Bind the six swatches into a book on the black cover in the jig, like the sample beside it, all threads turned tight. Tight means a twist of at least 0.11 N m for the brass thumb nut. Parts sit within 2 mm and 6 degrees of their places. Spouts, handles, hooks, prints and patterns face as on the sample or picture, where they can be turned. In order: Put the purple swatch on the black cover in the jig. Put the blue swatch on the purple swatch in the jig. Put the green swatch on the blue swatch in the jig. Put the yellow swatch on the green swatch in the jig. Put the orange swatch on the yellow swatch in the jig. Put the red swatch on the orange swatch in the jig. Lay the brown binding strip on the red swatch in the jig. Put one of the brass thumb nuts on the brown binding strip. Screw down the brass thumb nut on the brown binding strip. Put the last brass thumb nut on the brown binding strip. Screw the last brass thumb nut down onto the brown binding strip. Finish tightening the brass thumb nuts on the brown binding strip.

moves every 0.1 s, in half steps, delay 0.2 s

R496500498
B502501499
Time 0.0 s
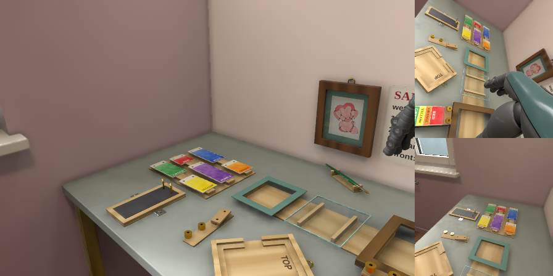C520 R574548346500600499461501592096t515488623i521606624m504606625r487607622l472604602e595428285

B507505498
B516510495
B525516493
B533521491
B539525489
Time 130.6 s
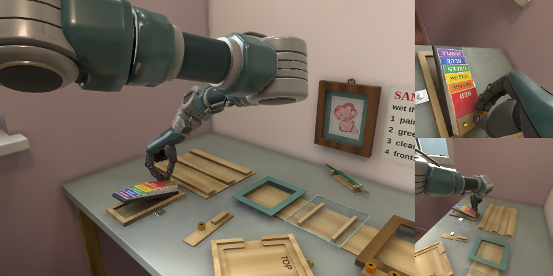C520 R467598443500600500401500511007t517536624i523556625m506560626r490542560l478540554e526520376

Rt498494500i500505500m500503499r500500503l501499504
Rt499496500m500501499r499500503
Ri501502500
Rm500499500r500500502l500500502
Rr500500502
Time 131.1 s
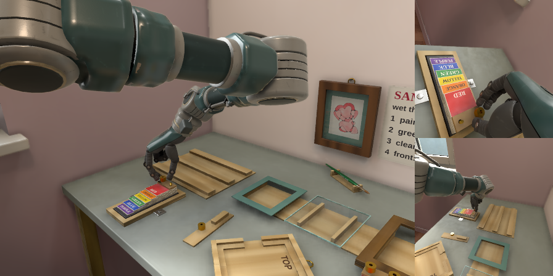C520 R467598443500600500401500511020t515529624i523564625m506565625r490542562l479539557e526520376

R499496497500484500500l500500502
R499496497501440498500r500499501
R496494498503402499500r500499501
R496496500502384501500
R496496500502380501500r500499501
R496498498501380498500e420506577
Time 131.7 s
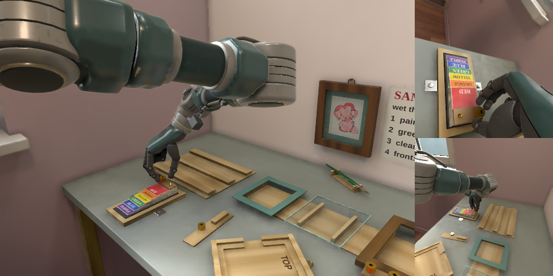C520 R467598443500600500403500476021t515529624i524564625m506564625r490541565l479539560e521523382

R497498496502380496500
R499498497502380496500
R499500497501378498500
R498500499501380498500
R496498498501380498500e465476530
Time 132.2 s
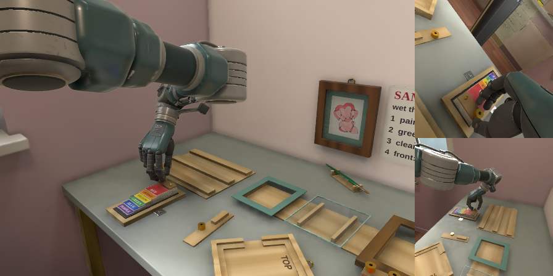C520 R467597443500600501471501404021t515529624i524564625m506564625r490540566l479539560e503524399

R496498498503380499500
R496498498503380499500e493466514
R497500496501382498500
R499498497502382496500
R499500497503382499500
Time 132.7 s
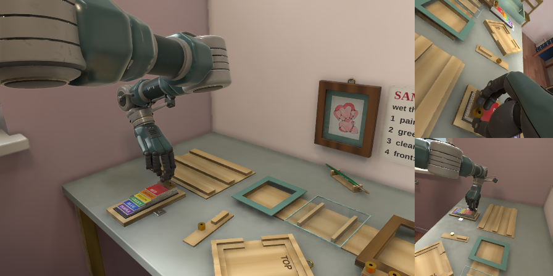C520 R467597444499600500569501427021t515529624i524564625m506564625r490540566l479539560e497519405

R497500496503382499500
R497500496501382498500
R497498496501382498500
R499498497502382501500
R499498497502382501500
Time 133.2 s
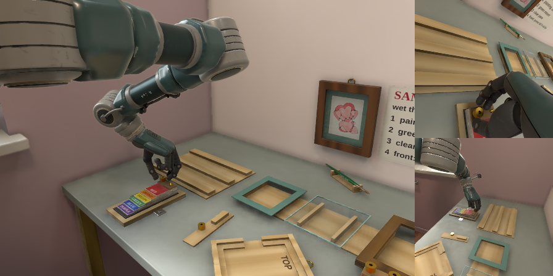C520 R467597444500600500597500522021t515529624i524564625m506564625r490540566l479539560e505512401

R499498497502382501500
R499498497502382501500
R501498498502382501500
R501498498504398502500t500504500i500496500m500496500
R500498500504442502500
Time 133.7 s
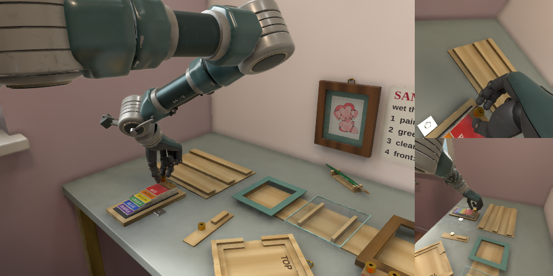C520 R466597443500600499530501595021t515529624i524564625m506564625r490540566l479539560e522507385

R499502502502480501500t500504500i500495500m500496500
Rt499504500m500502500
Rt500503499m500499499r500500499l500500499
R501500498t500504498i499499499m500498499r500500497l500500497
R501500498500518500500t500503499
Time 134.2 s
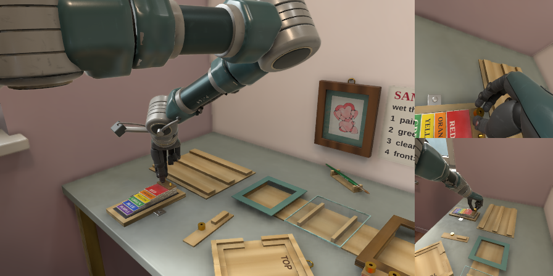C520 R466598443500600500483500599012t515533624i524559625m506561625r490540566l479539560e527505378

R499502497500558500500i499498499r500500497l501500497
R496502498498596499500m500498500r500501498l501501498
R496502498498614499500r500501498
R498500499498616499500e435524573
R500500500498616499500t502504499m500497499r500501499l500500499
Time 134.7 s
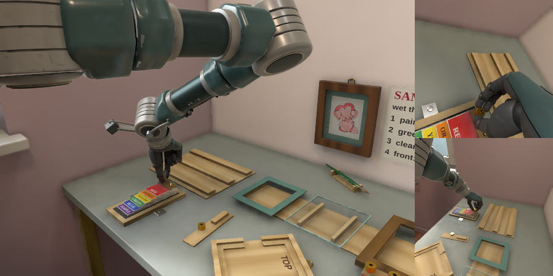C520 R466598443500600500518500598010t514534624i523558625m506560625r490540562l479539556e524507382

R501500498498616499500m500496499r500501498
R499500497498616499500l500500499
R498498499498616499500t502504499
R499498497498616499500t503504499l500500499
R499498497498616499500t503505499m499496498
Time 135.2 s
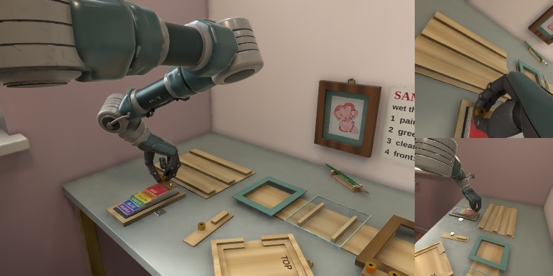C520 R467598444499600500593501537010t513534624i523558624m507560625r490541560l479540555e508514398

R499498497498616499500e461518521
R499498497498614499500e470506516
R501498498498614499500e478496514
R499498497499614502500
R501498498499616502500
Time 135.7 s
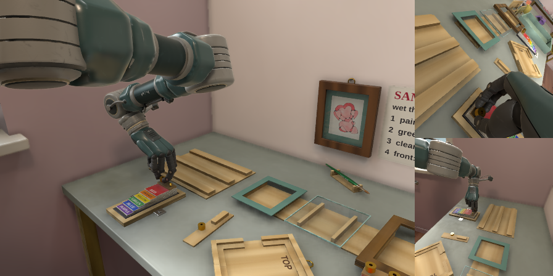C520 R467598444500600500580500441010t514534624i523558625m506560625r490542559l478540554e498520404

R501498498499598502500t502503499i500500501
R499496497500558500500m500497499
R497496496500520500500t502504499
Rt501504499i500498499
Rr500500501l501500501
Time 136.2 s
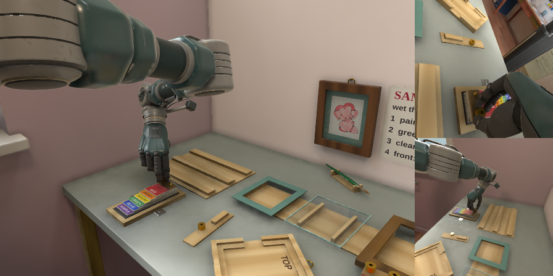C520 R468598444500600500508500400011t515534624i523559626m506560625r490542559l478540554e499521403

hold
Rt500503499m500498499
Rt500501500i500499500m500499500l500500499
Rt500499500i500501500m500501500r500500499
Rt500499500
Rt500498500i500502500m500502500
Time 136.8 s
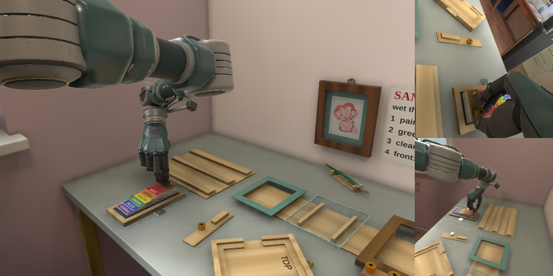C520 R467598443500600500508500400011t516533624i524558625m506560625r490541560l479540554e499522403

Rt500498500i500503500m500503500
Rt500498500i500503500
Ri500504500m500502500r500500502l500500502
Rt500499500r500499505l500499504
R499486497500488500500t500497500i500504500m500503500
R500468496500474500500r500499503l500499504
R512456475501466498500r500500502l500500502
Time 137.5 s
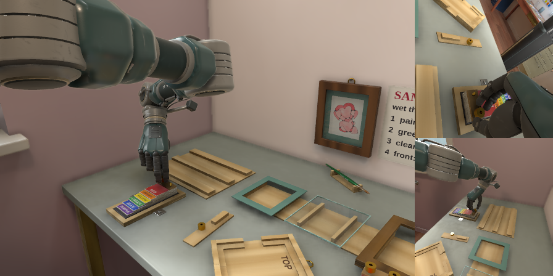C520 R467598443500600500508500400018t515530624i524564625m506564625r490541562l478540556e499522403

R528454447501464498500
R546468420500464500500l501500501
R555482406500466500500
R557496401500466500500
R555500402500466500500e565478436
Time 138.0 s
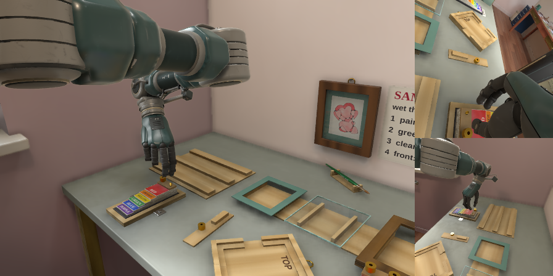C520 R472589435500600500534500406024t515528624i524566625m506566625r490540565l478539559e508516398

R555502402498464499500
R555506402499464497500
R550526411501466498500
R543546425500466500500
R528554451498466499500
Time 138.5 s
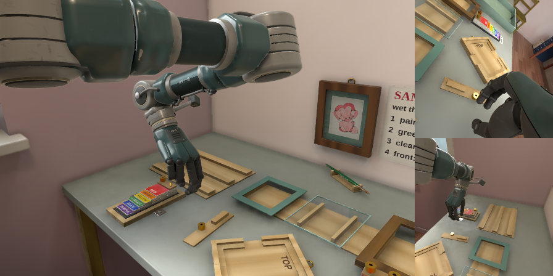C520 R487589410500600500561500421024t515527624i524566625m506566625r490541566l479539560e525511380

R512552475498466499500
R502534492500476500500
hold
R499500497501498498500
hold
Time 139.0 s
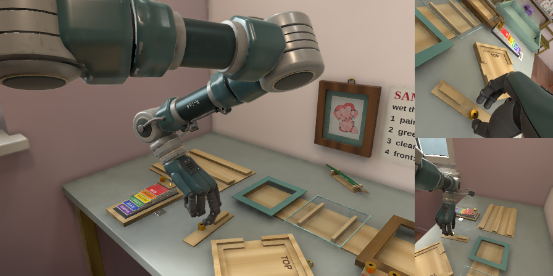C520 R493601399499600500581500441024t515527624i524566625m506566625r490541566l479539560e528512374

hold
R498508499
R499516497
R499522497
R499518497
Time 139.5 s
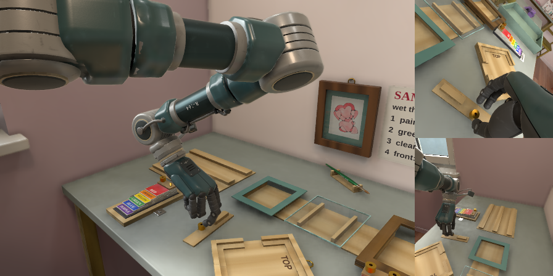C520 R493602399500600500581500442024t515527624i524566625m506566625r490541566l479539560e528513374

R498514499
R498510499
hold
hold
hold
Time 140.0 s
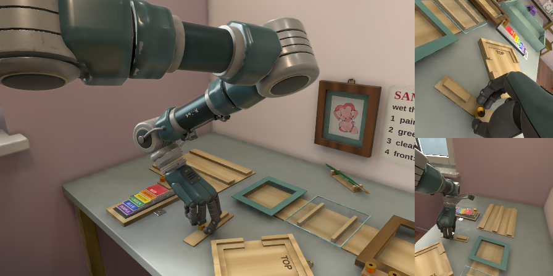C520 R493606399500600500581500442024t515527624i524566625m506566625r490541566l479539560e527515376

Rt500504500i500496500m500496500
hold
Rt500504500i500496500m500495500
Rt500504500i500496500m500495500
R497500496i500496500m500495500
Rt500504500i500496500m500495500
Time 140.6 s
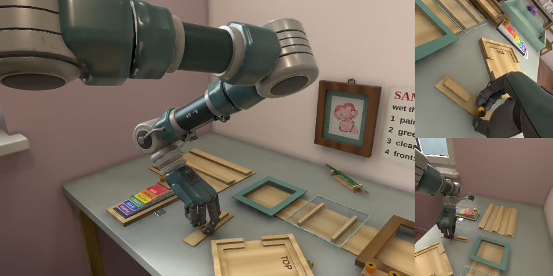C520 R493606399500600500581500442016t515531624i524563625m506562625r490541566l479539560e527515376

Rt500499500i500495500m501500500
Ri500495500
R498500499t500502499i499499499m500499499
Rt500508498i499498499m500496499r500500499l500500499
Rr500500497l500500498
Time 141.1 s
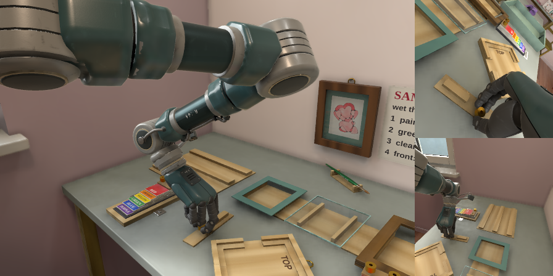C520 R493606399500600500581500442012t515531625i524558626m507559626r490541566l479539560e527515376

Rl500500497
Rt500505499i499497499r500500497
Rr500500497l501501498
Rl500501498
R499498497r499501499
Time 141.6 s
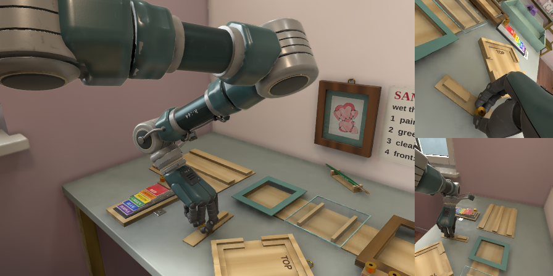C520 R493606399500600500581500442010t515534624i524559626m507558626r490540563l479539557e527515376

R499484497t500505499i500498499
R498466499500498500500
R496444503500484500500t500504499
R492432507500470500500
R483434525500460500500
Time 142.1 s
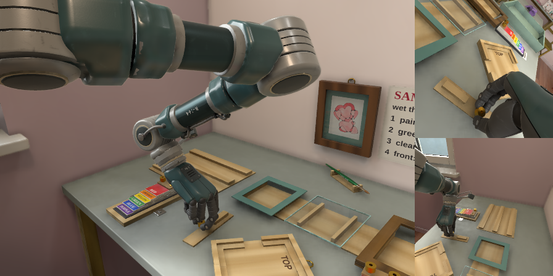C520 R493603399500600500582500442010t515533625i524559625m507558626r490541561l478540555e528514375

R472448544500458500500
R464468560500458500500i500499500r500500501l501500501e480492537
R460482567500460500500
R461492570501460498500
R460498567503460499500
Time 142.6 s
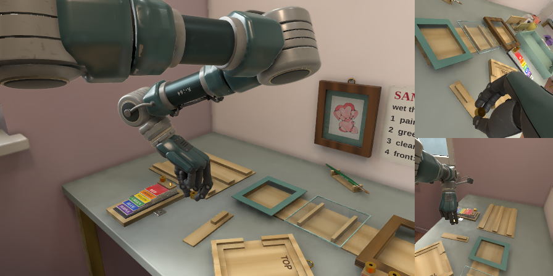C520 R489590408500600500596500471010t515533625i524559625m507558626r490541561l479540555e527510377

R460500567502460501500
R460500567502460501500
R460506567502460501500
R462512564502460501500
R472520549500460500500
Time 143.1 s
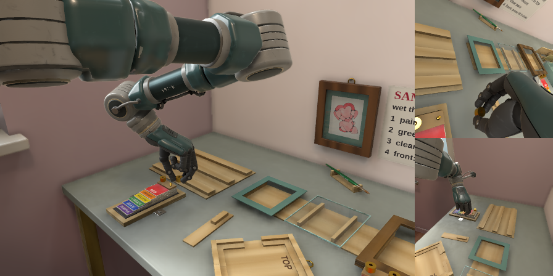C520 R479589426500600500600500506010t516533624i524559626m507558626r490541562l479540556e519511387

R481524529503462499500
R492518512503476499500
R497506501502490501500
hold
hold
